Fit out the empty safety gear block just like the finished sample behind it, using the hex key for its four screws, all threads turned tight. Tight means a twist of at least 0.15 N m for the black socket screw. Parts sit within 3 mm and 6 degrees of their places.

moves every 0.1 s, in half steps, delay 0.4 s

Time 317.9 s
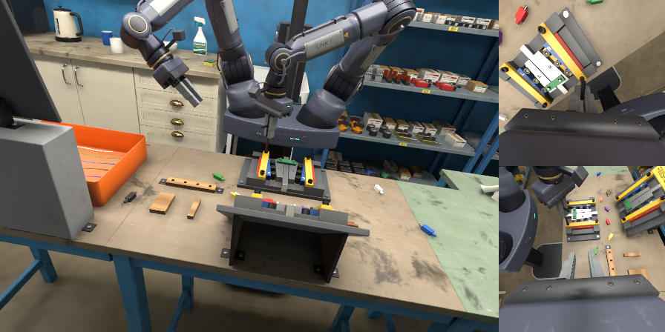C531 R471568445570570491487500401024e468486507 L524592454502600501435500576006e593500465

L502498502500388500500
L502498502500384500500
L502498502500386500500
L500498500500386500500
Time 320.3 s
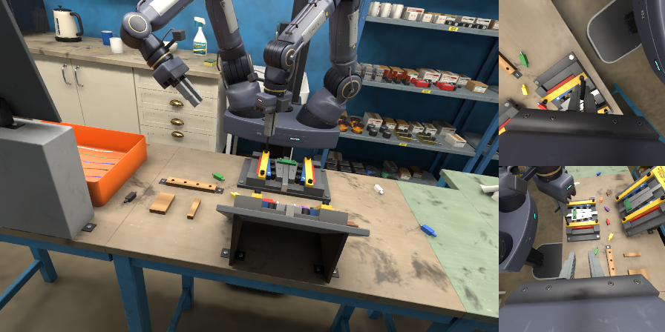C531 R471568445570570491487500401024e468487507 L524591454502600499566500575006e565485500

L502498502500404502500
L504498502500420500500
L502498502500448500500
L502500502500470500500
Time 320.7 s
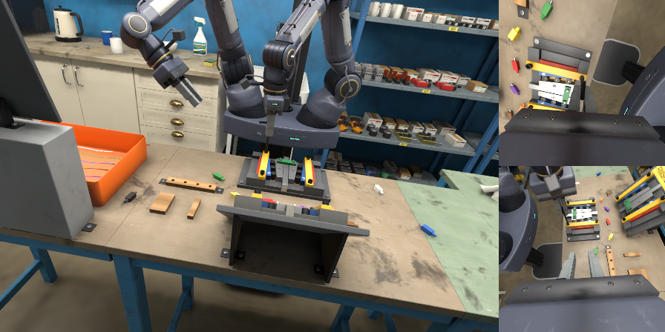C531 R471568445570570491487500401024e468487507 L523591454503600500478500598006e556487508

hold
L502502502500496500500
L502506502
L502506502
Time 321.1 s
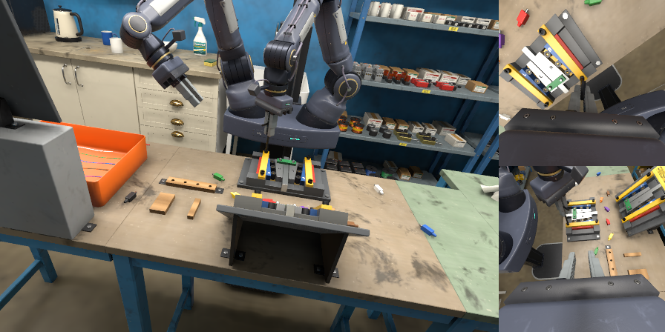C531 R471568445570570491487500401024e468487507 L524591454502600501435500576006e553488511

L502506502
hold
hold
L502500502
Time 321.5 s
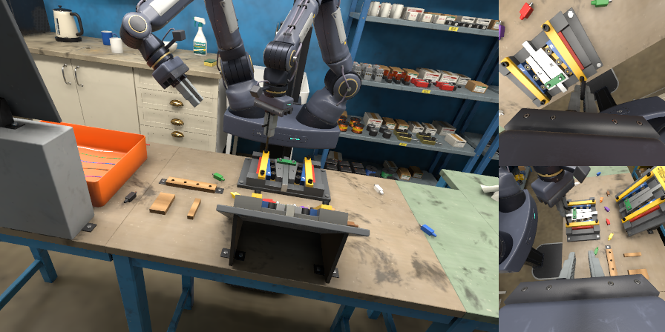C531 R471568445570570491487500401024e468487507 L523591454502600502430500572006e552489511

L504496502
hold
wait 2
L502500502
L502504502
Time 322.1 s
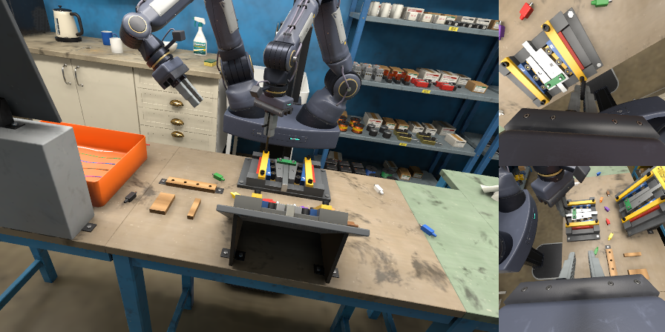C531 R471568445570570491487500401024e468487507 L524591454502600502430500572006e552489511

L504506502
L502504502
hold
hold
hold
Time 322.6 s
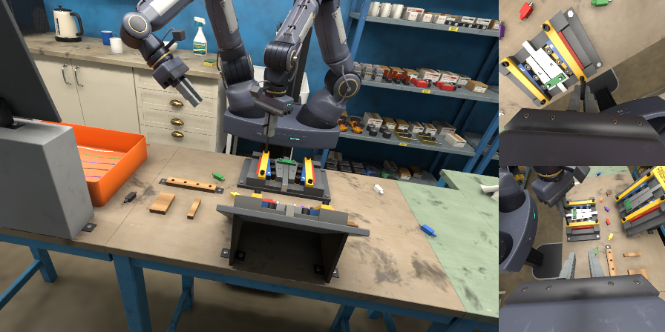C531 R471568445570570491487500401024e468487507 L524592454502600502431500572006e552489511

L502500502498548500500
L502502500498594500500
L502500500500614500500
L502500500502612500500
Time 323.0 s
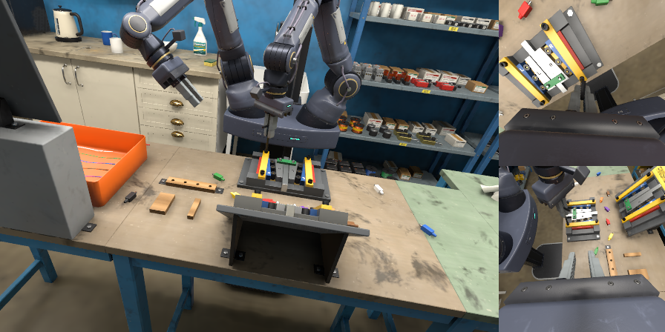C531 R471568445570570491487500401024e468487507 L524592454502600502431500572006e551489511

L502500500500614500500
L502500502500612502500
L502500502500614502500
L502500502502616500500
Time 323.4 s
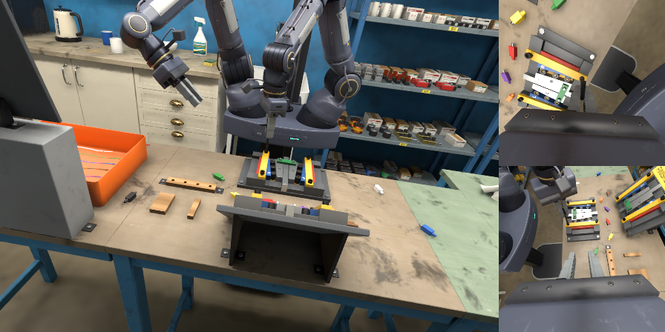C531 R471568445570570491487500401024e468487507 L524592454503600500500500600006e558487505

L502500502502614500500
L502500502502614500500
L502500502500614502500
L502500502500612502500
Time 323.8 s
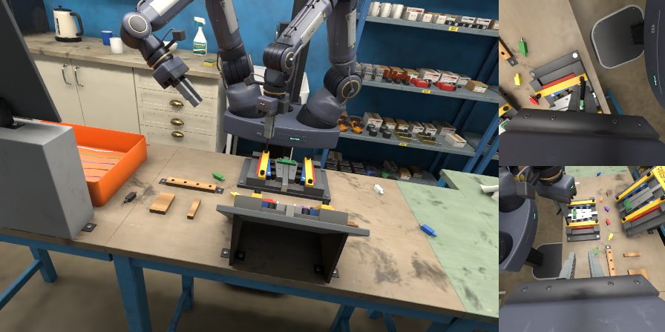C531 R471568445570570491487500401024e468487507 L524592454502600498567501574006e564485501

L502500504500614500500
L502500504500612498500
L502500504500612500500
L502500504502612500500
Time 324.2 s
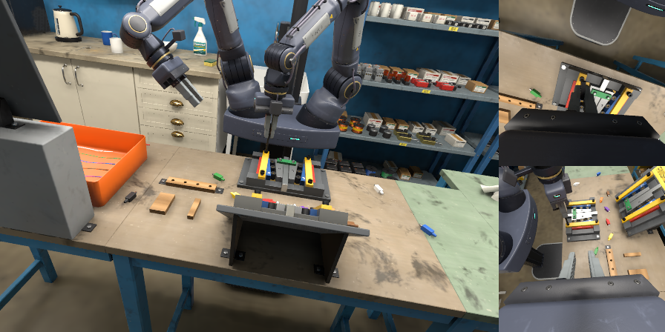C531 R471568445570570491487500401024e468487507 L524592454499600497600501498006e572485494

L502500504502614500500
L504500504500612498500
L504500504500612500500
L504500502502612500500
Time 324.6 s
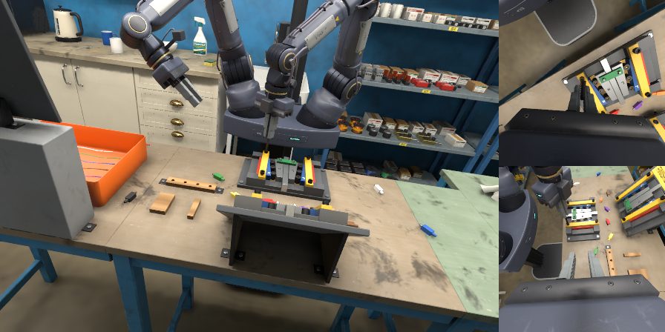C531 R471568445570570491487500401024e468487507 L523593454498600498565500424006e578486487

L504500502502614498500
L504500504500614498500
L504500504500616500500
L504500502500612500500e512516476
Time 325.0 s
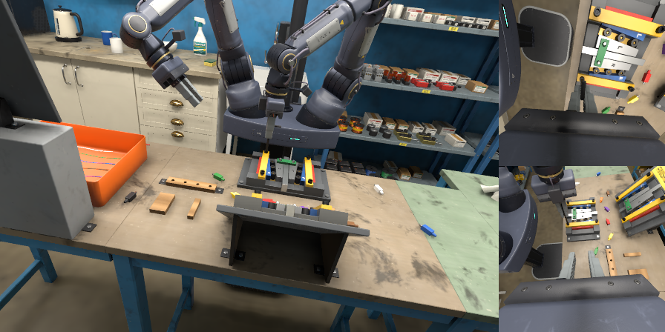C531 R471568445570570491487500401024e468486507 L523593454497600501476500403006e585490478

L504500502500614500500
L504500502500612500500
L504500502500612500500
L504500502500614500500
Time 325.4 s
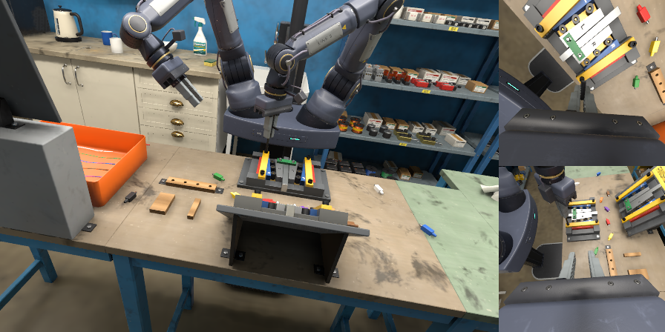C531 R471568445570570491487500401024e468486507 L523593454499600502416500445006e588493473

L504500502500616500500
L502500502500606500500
L502500502500564500500
L502500502500524500500
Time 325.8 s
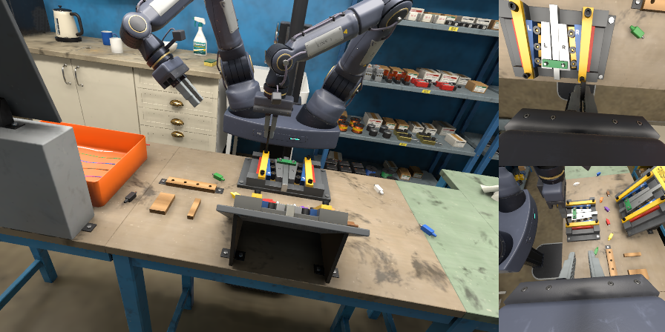C531 R471568445570570491487500401024e468487507 L524593454501600502407500536006e591498467

hold
hold
L502492502502490500500
L502484502502476500500
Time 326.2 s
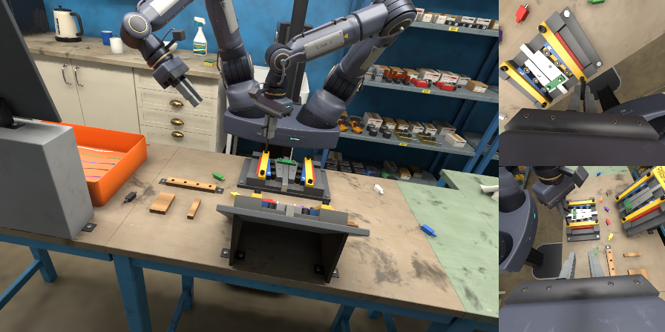C531 R471568445570570491487500401024e468487507 L524593454502600501436501577006e593501464

L502484502500442500500
L502494504500408500500
L500498504500388500500
L500498502500388498500
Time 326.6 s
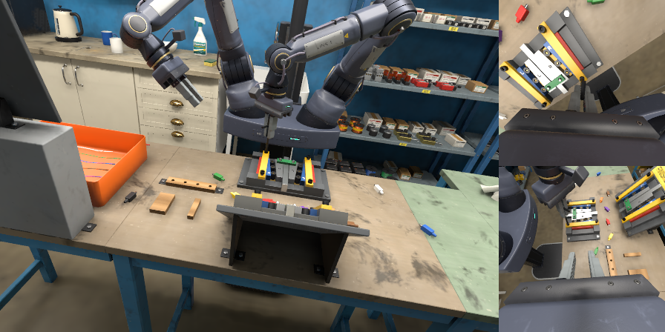C531 R471568445570570491487500401024e468487507 L524592454502600502432500574006e593501464

L502498500500388498500
L502498500500386500500
L502500502498386500500
L502500502500386500500
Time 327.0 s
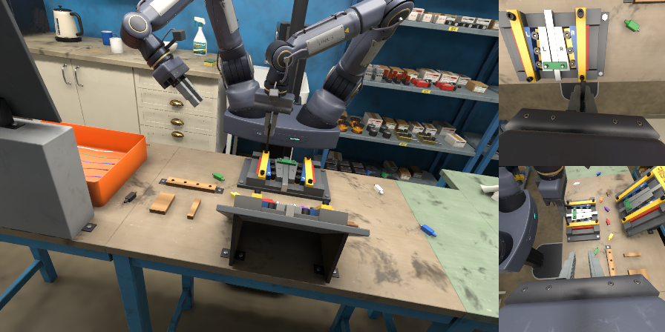C531 R471568445570570491487500401024e468487507 L524591454501600503400501505006e591496470

L500498502500388500500
L500498500500388500500
L502498500500386500500
L502500502500386500500
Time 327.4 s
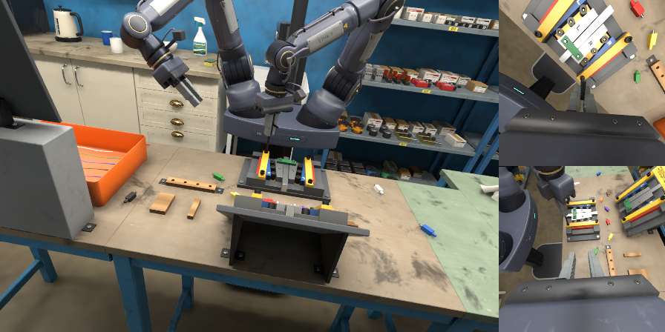C531 R471568445570570491487500401024e468487507 L524591454499600502431501428006e588491476

L502500502500388500500
L502498502500386500500
L504498502500386500500
L502500500500388500500
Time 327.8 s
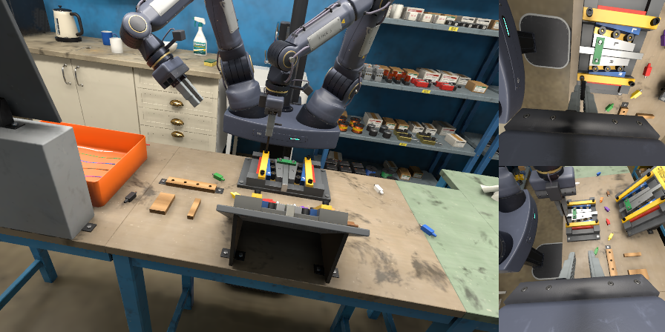C531 R471568445570570491487500401024e468487507 L523591454498600500508501400006e584488482

L502500500500388500500
L502498502500388500500
L502498502500386500500
L502498502500386500500
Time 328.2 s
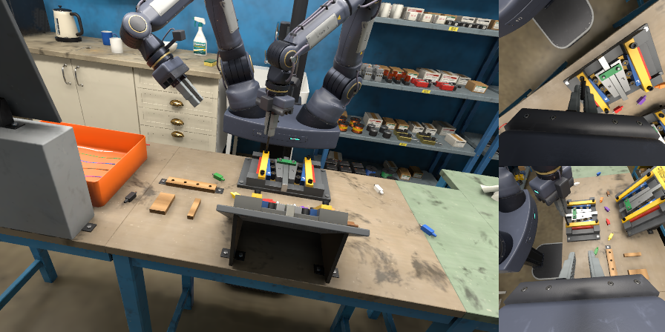C531 R471568445570570491487500401024e468487507 L524591454498600498574500433006e580486487

L504500502500388500500
L504500502500388500500
L502500502500386500500
L502498502500388500500
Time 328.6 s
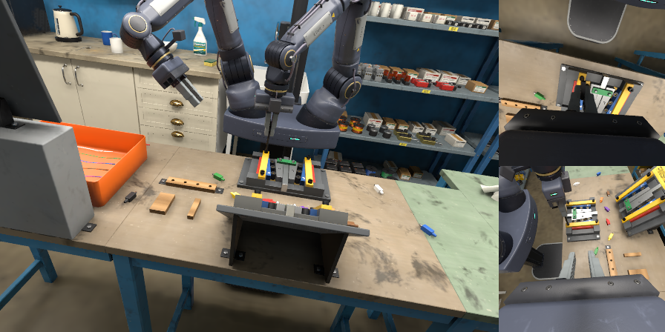C531 R471568445570570491487500401024e468487507 L523591454500600498599500510006e574485493

L502498502500388500500e460506534
L502498502500388500500
L502500502498386500500
L502500502498390500500
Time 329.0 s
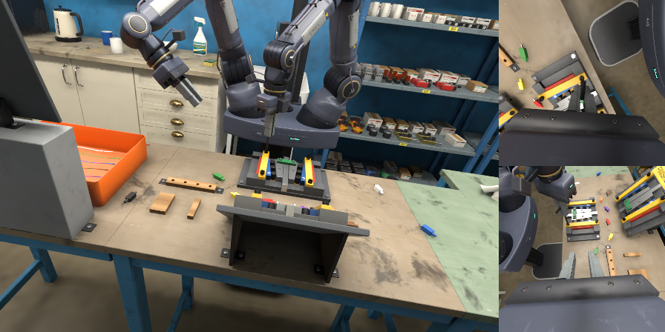C531 R471568445570570491487500401024e468487507 L524591454502600499558500582006e567485499

L502500502500404500500
L502498502500422500500
L504498502500446500500
L502500502500470500500e482508514
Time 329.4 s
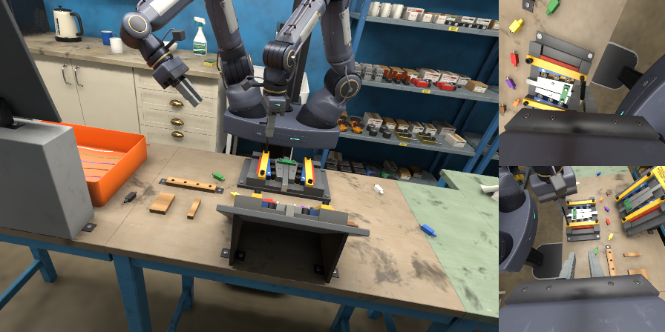C531 R471568445570570491487500401024e468487507 L524591454503600500478501597006e559486506

L502502502500488500500
L502502502e484506510
L504504502e488504506
L502506502e494504500
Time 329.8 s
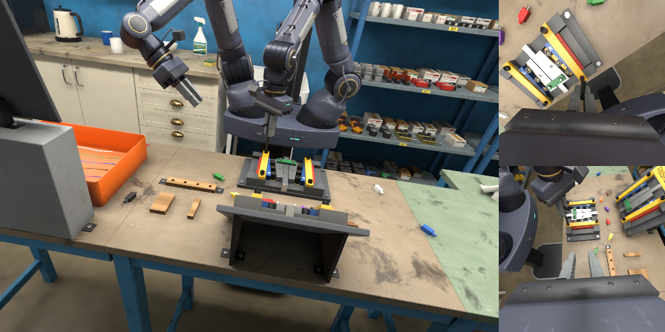C531 R471568445570570491487500401024e468487507 L524591454502600502432500573006e552489511

Le498504498
hold
hold
hold
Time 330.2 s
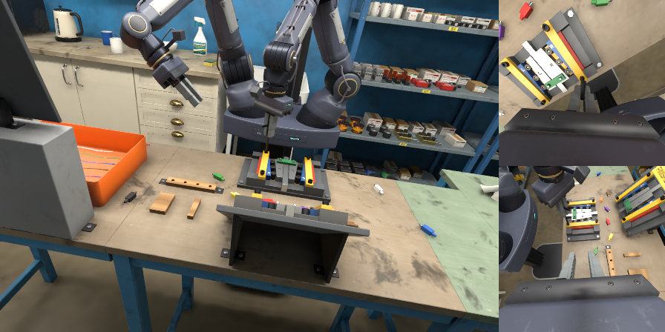C531 R471568445570570491487500401024e468486507 L524592454502600501431501572006e550490513

L502502502
L502498502
L504496504
L504498504
hold
L502500502
L502504502
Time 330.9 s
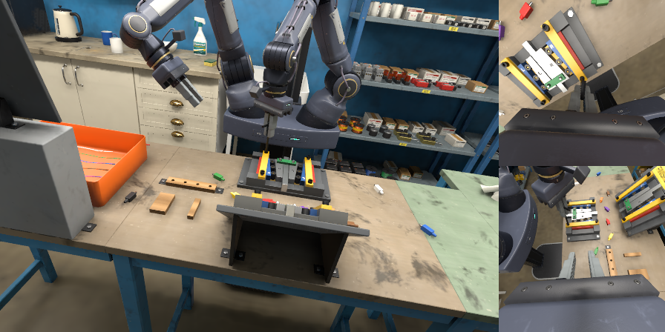C531 R471568445570570491487500401024e468487507 L523592454502600502431501572006e550490513

L502506502
hold
hold
hold
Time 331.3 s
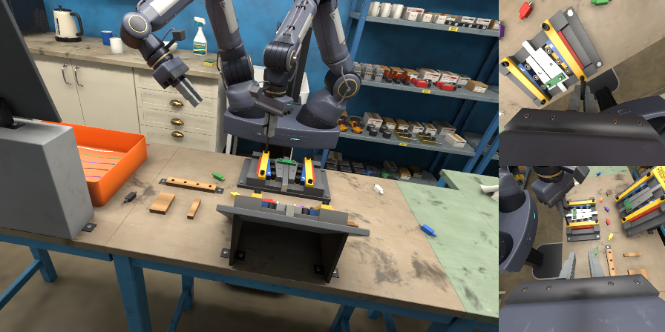C531 R471568445570570491487500401024e468487507 L524592454502600502431501572006e550490513

L502500502500546500500
L502502500500592500500
L504502500500608502500
L504500500500610502500
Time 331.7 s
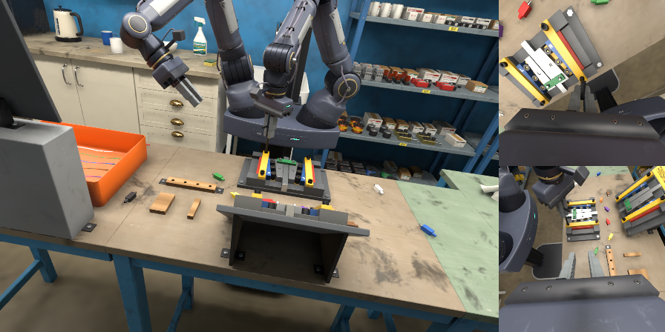C531 R471568445570570491487500401024e468487507 L524592454502600501431501572006e550490513

L502500500500612500500
L502500502500612500500
L502500502500612500500
L502500502500610500500
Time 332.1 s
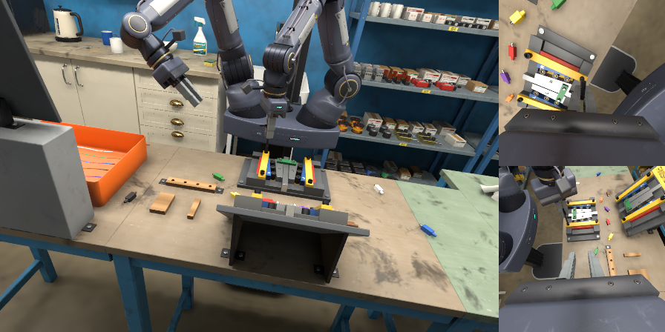C531 R471568445570570491487500401024e468487507 L524593454502600499499501600006e557487507

L502500502502610500500
L502500502502612500500
L502500502500612500500
L502500504500610500500
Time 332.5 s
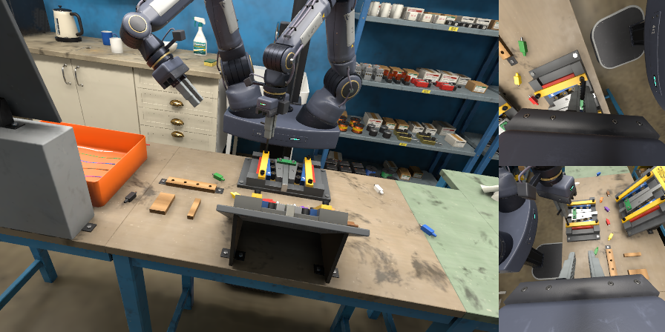C531 R471568445570570491487500401024e468487507 L524593454502600498566501575006e563486502

L502500504502610500500
L502500504502612500500
L502500504502612500500
L502500504500612500500
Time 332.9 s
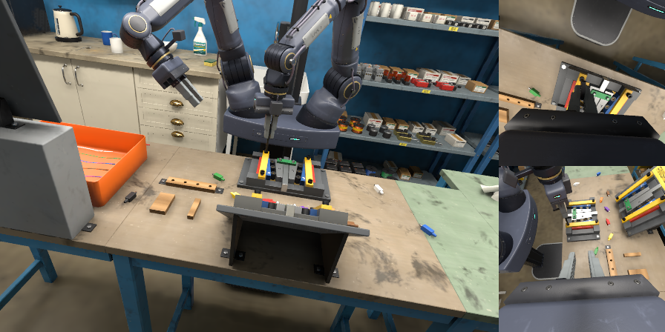C531 R471568445570570491487500401024e468487507 L524593454500600497600501502006e571485495

L504500504500612500500
L504500504500612500500
L504500504500612498500
L504500504500610498500
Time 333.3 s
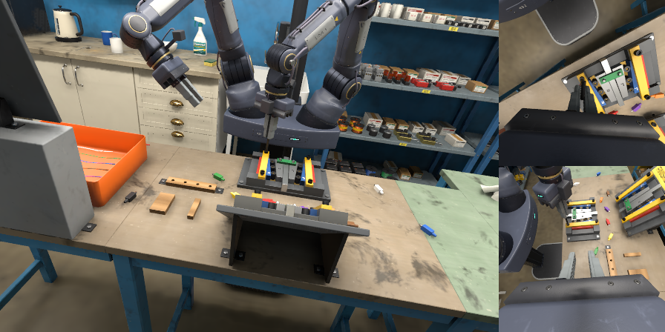C531 R471568445570570491487500401024e468487507 L523593454498600498568500427006e577486488

L504500504500612498500
L504500502502610498500
L504500502502612498500
L504500502500612500500e512516472
